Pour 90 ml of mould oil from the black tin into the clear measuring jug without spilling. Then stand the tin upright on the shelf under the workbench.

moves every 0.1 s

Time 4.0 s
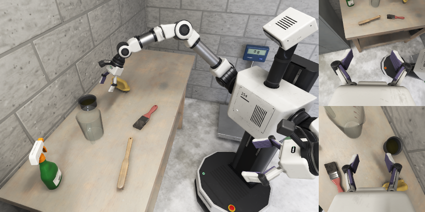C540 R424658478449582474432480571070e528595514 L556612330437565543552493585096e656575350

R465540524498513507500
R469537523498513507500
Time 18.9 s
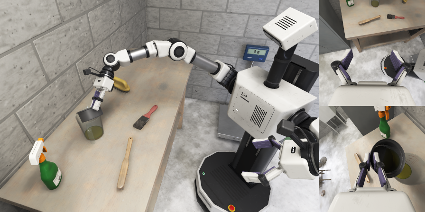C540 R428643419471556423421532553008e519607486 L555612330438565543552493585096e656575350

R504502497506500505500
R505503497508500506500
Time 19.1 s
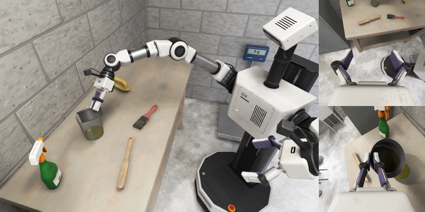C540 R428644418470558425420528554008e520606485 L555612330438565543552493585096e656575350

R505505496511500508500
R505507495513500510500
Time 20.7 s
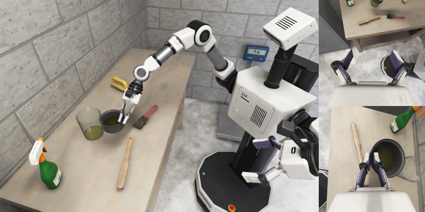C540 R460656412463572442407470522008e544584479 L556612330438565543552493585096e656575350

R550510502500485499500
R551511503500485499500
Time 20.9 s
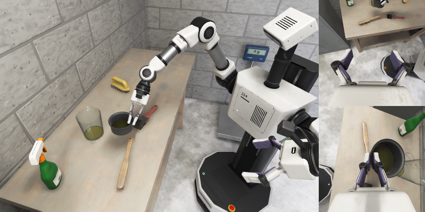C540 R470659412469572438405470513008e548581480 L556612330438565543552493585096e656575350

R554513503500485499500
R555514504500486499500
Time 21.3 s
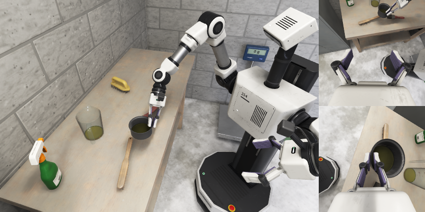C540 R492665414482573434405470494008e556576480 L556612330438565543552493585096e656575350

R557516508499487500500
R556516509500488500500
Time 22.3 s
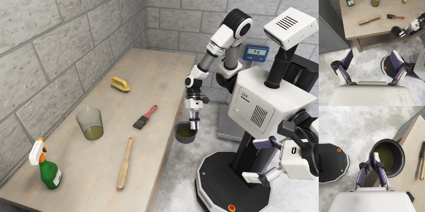C540 R542679423503572431411469465008e579572468 L556612330438565543552493585096e655575350

R508500503
hold
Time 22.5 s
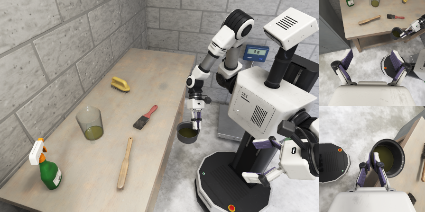C540 R543679424503572430412469464008e580572468 L556612330438565543552493585096e655575350

hold
hold
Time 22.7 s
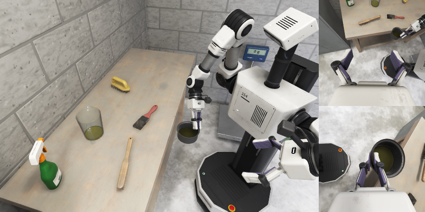C540 R544679424504572430412469464008e580572468 L556612330438565543552493585096e655575350

hold
hold
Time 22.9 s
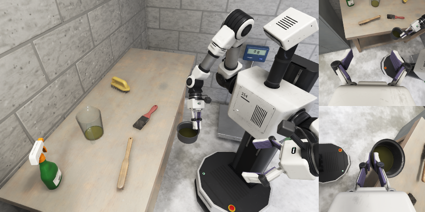C540 R544679424504572430412469464008e580572468 L556612330438565543552493585096e656575350

R500499501
hold
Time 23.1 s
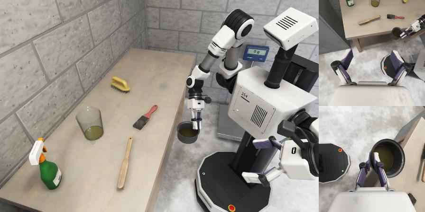C540 R544679424504572430412469464008e580572468 L556612330438565543552493585096e656575350

hold
R500500501
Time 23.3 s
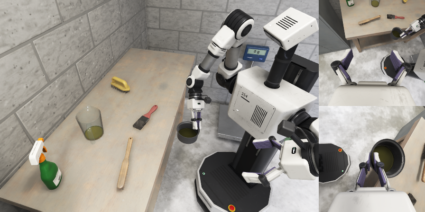C540 R543679424504572430412469464008e580572468 L556612330438565543552493585096e656575350

R500501501 L501501502
R500504501e498505500 L501504502e498505499
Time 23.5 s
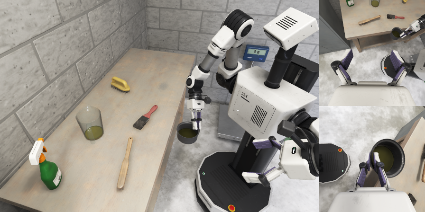C540 R543680424504572430412469464008e580572467 L556612330438565543552493585096e656575350

R500507502e499509501 L500507502e497509500
R501510502e500512502 L500510502e497513500
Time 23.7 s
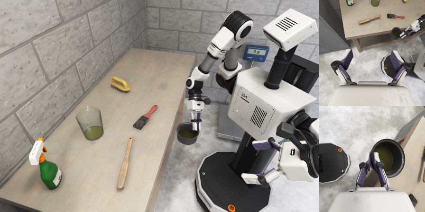C540 R543681424504572430412469464008e580574467 L556614330438565543552493585096e656576350

R501513502e500515501 L500513502e498516499
R501517501e499519500 L501517502e498519499
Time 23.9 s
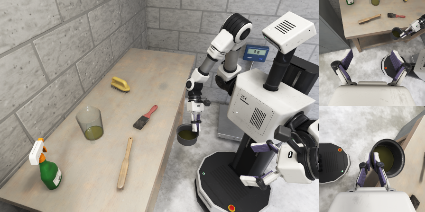C540 R543684424504572430412469464008e580577468 L556617330438565543552493585096e655579350

R500520501e498521500 L501520501e498521499
R500523501e496523499 L501523501e498522499
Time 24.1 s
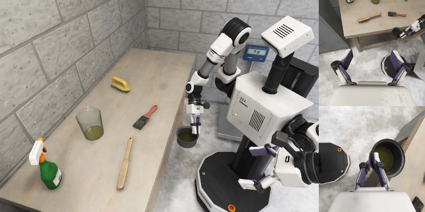C540 R543689424504572430412469464008e580581467 L556621330437565543552493585096e656584350

R500526501e494525497 L501526502e499523498
R501526502e495525497 L500526502e499523498
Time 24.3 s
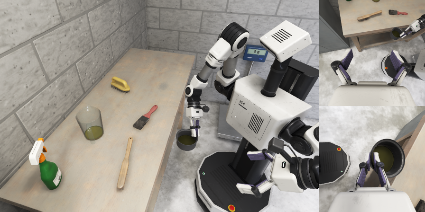C540 R543693424504572430412470464008e579586467 L556625330438565543552493585096e656588350

R501522502e498523499 L500522501e498523499
R501519502e500521501 L501519501e498522500
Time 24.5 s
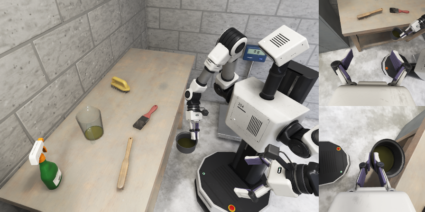C540 R543699424504571430412470464008e578591467 L556632330438565543552493585096e656593350

R500519501e500521501 L501519502e498521500
R500521501e498522499 L501521502e498522499
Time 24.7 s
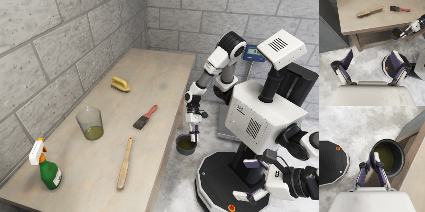C540 R543703424504572430412469464008e578595467 L556636330437565543552493585096e656598350

R500521501e498522500 L500521502e498522499
R500521501e499522500 L500521501e498522499
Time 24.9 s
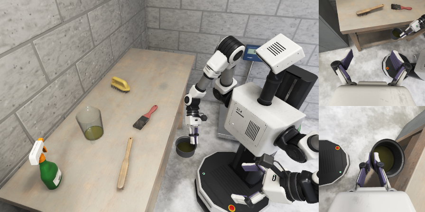C540 R543708424504572430412469464008e578600466 L556641330437565543552493585096e656602350

R501519501e500521501 L501519501e498522500
R501521502e499522500 L501520502e498522499
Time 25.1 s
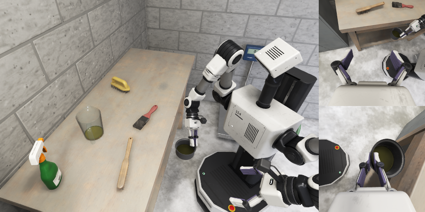C540 R543713424504572430412470464008e578604467 L556645330438565543552493585096e656607350

R501520502e499522500 L501520502e498522500
R500520501e499521501 L500520502e498522500
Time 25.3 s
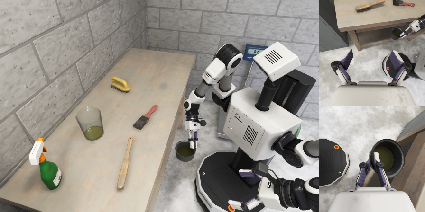C540 R544717424504572430412469464008e578609467 L556650330437565543552493585096e656611350

R500521501e499522500 L500521501e498522499
R500521501e499522500 L500521501e498522499
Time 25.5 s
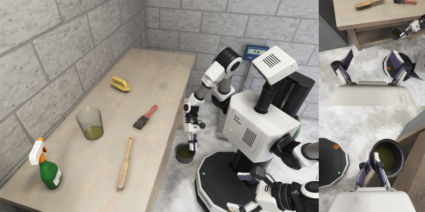C540 R543722424504572430412469464008e578614467 L556654330437565543552493585096e656616350

R501520501e500521500 L501520501e498522499
R501519501e500521501 L501519502e498522500
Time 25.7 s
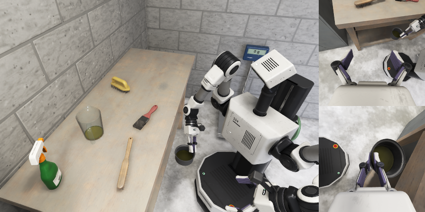C540 R543725424504572430412469464008e578618466 L556658330437565543552493585096e656620350

R501521501e498522500 L501521502e498522499
R500521501e497522500 L500522502e498522499
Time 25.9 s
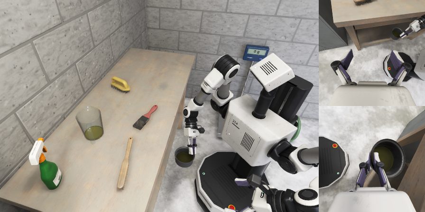C540 R544731424504571430412469464008e578623466 L556663330437565543552493585096e656625350

R500521501e498521500 L500521501e498522499
R500520501e500521501 L501519501e498522500
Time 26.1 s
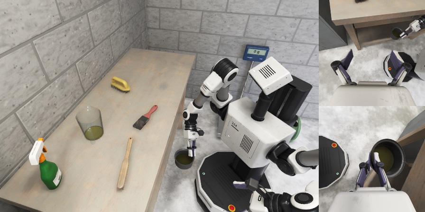C540 R543734424504571430412469464008e578627466 L556667330437565543552493585096e656629350

R501521502e499522500 L501521502e498523500
R500520501e499522501 L501521502e498522500
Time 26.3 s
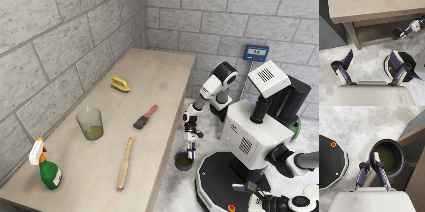C540 R543740424504572430412469464008e578631466 L556672330438565543552493585096e656634350

R500521501e498522500 L500522501e498522499
R500521501e499522500 L500520501e498522499
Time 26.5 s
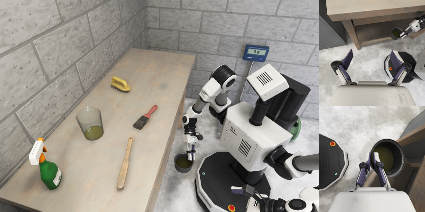C540 R543743424504572430412469464008e578636467 L556676330438565543552493585096e656638350

R501521501e499522500 L500521501e498522499
R501520501e500522501 L501519502e498522500
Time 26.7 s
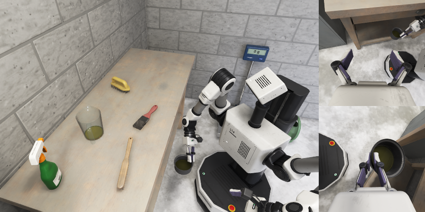C540 R543748424504572430412469464008e578640466 L556680330437565543552493585096e656643350

R500520501e500522501 L501520502e498522500
R500521501e498522500 L501521501e498522499
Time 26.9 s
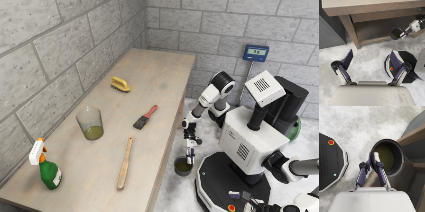C540 R543753424504572430412469464008e578645467 L556686330438565543552493585096e656647350

R500519501e499521500 L500520501e498521499
R501520501e499521500 L500520501e498521499
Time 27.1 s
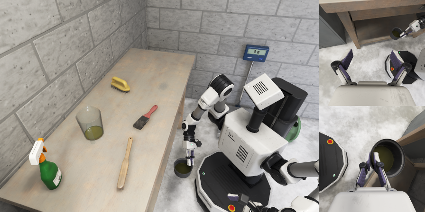C540 R543758424504572430412470464008e578649467 L556690330438565543552493585096e656652350

R501519501e500521500 L500519502e498521500
R500520501e499521501 L501519501e498522500
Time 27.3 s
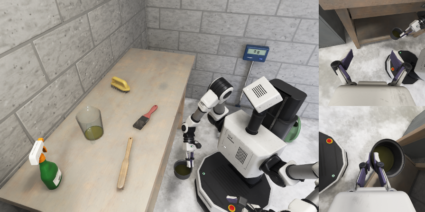C540 R544762424504572430412469464008e578654466 L556695330437565543552493585096e656656350

R500520501e499522501 L501520501e498522500
R500522501e498522500 L501522501e499523499
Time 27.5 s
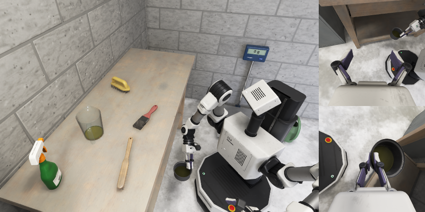C540 R543765424504572430412469464008e578658467 L556698330438565543552493585096e656660350

R500521501e499522500 L500521502e498522500
R500520501e500522501 L500520501e498522500
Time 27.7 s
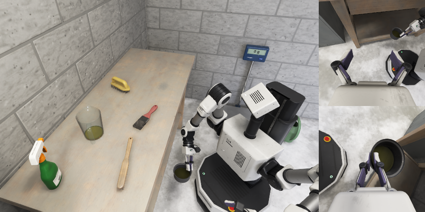C540 R543771424504572430412469464008e578663467 L556704330437565543552493585096e656665350

R501517501e502521502 L500518501e498522500
R501515501e504519503 L501515501e498521501
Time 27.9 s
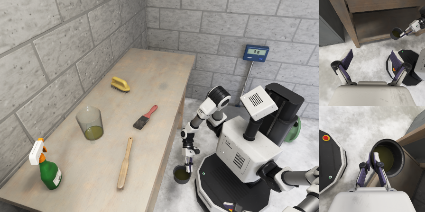C540 R543775424504572430412470464008e579667467 L556708330437565543552493585096e656670350

R500512501e503515503 L501511502e498517501
R500509501e500511501 L501508502e498512500
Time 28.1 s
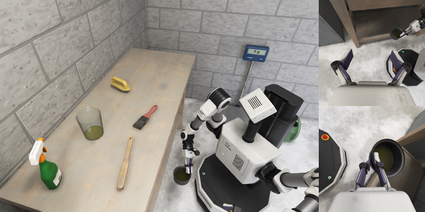C540 R544777424504572430412469464008e580671468 L556710330437565543552493585096e655673350

R500505501e498506499 L500505501e498506499
hold
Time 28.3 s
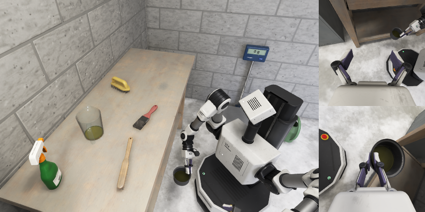C540 R543779424504572430412469464008e580672468 L556711330437565543552493585096e655675350

hold
hold
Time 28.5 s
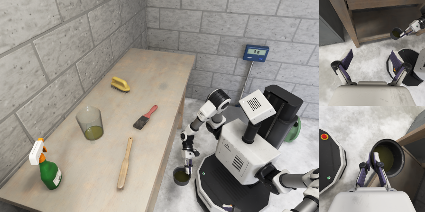C540 R543779424504572430412469464008e580672468 L556712330437565543552493585096e655675350

L500500502
R501503501e499505500 L500504502e498505500
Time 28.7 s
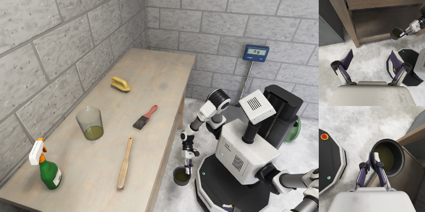C540 R543779424504572430412469464008e580672468 L556712330437565543552493585096e655675350

R500510501e499511500 L501510501e499512500
R500517501e499519500 L501517501e499519499
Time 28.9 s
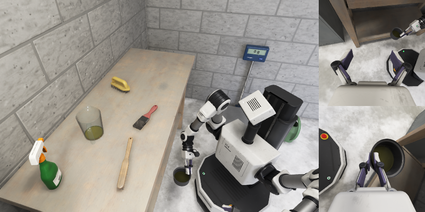C540 R543781424504572430412469464008e580674468 L556714330438565543552493585096e655677350

R500523500e497523498 L500523501e499522499
R501527501e494525496 L500528501e499523498
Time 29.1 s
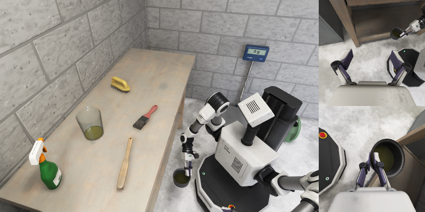C540 R543785424504572430412469464008e579679467 L556717330438565543552493585096e655681350

R500525501e495524497 L500525501e499522498
R500521501e498522499 L501520501e499521499
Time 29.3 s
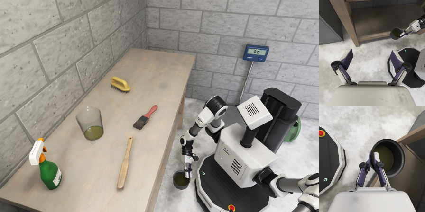C540 R543792424504571430412470464008e578684467 L556725330438565543552493585096e656686350

R500520501e500521500 L501519501e499521500
R500520501e500521500 L501520501e498522500
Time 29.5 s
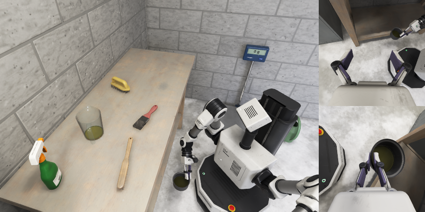C540 R543796424504572430412469464008e578688466 L556729330437565543552493585096e656690350

R500520501e500522501 L500520501e498522500
R500520501e500522500 L500520501e498522500
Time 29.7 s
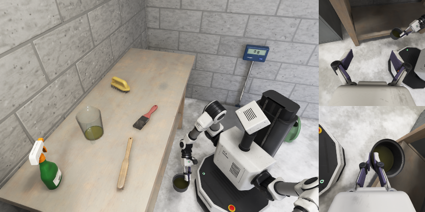C540 R543800424504572430412469464008e578693467 L556732330438565543552493585096e656695350

R501520501e500522500 L500520501e498522500
R500520500e500522500 L500520501e498522500
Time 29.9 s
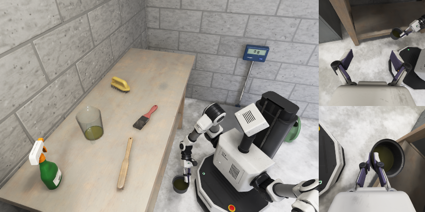C540 R543805424504572430412469464008e578697467 L556738330438565543552493585096e656699350

R500520500e500522500 L501520501e499522500
R500517501e502521502 L501518501e498522500
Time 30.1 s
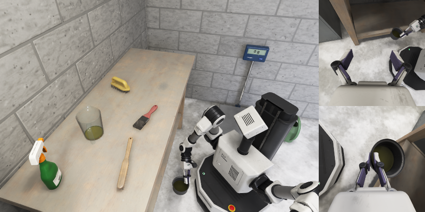C540 R543809424504572430412469464008e578702467 L556741330438565543552493585096e656704350

R500511501e505515504 L500511501e498517501
hold
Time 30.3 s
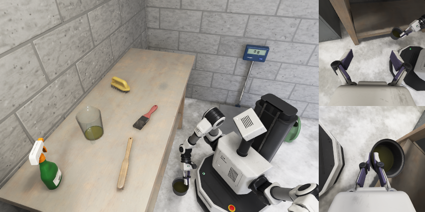C540 R543812424504572430412469464008e580705467 L556745330437565543552493585096e655708350

hold
hold
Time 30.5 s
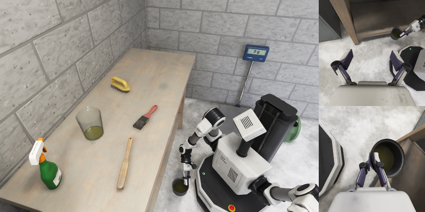C540 R543813424504572430412469464008e580705468 L556745330437565543552493585096e655708350

hold
R501500501
